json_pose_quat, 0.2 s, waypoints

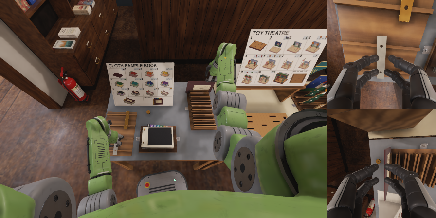R 668 -422 973, 25 -4 -97, -95 16 -26, 12, tips 19 -14 146, 18 14 146, -18 14 146, -18 -14 146. L 379 233 844, 0 0 -100, -13 -99 0, 20, tips 18 22 145, 18 -13 144, -18 -13 144, -18 14 144. Base. Head -10 60. Camera 99 -13 1651, 49 -9 -87, -17 -98 0
{"right": {"position": [0.668, -0.422, 0.973], "rotation": [0.083, -0.641, 0.757, -0.099], "gripper": 0.012, "thumb": [0.019, -0.014, 0.146], "index": [0.018, 0.014, 0.146], "middle": [-0.018, 0.014, 0.146], "ring": [-0.018, -0.014, 0.146]}, "left": {"position": [0.379, 0.233, 0.844], "rotation": [0.000, -0.998, 0.064, -0.001], "gripper": 0.020, "thumb": [0.018, 0.022, 0.145], "index": [0.018, -0.013, 0.144], "middle": [-0.018, -0.013, 0.144], "ring": [-0.018, 0.014, 0.144]}, "base": [0.000, 0.000, 0.000], "head": [-0.175, 1.046]}

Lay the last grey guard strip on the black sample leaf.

{"right": {"thumb": [0.019, -0.013, 0.146]}, "left": {"rotation": [0.001, -0.998, 0.063, -0.001], "gripper": 0.017, "thumb": [0.018, 0.020, 0.145], "index": [0.018, -0.016, 0.144], "middle": [-0.018, -0.017, 0.145], "ring": [-0.018, 0.016, 0.145]}}
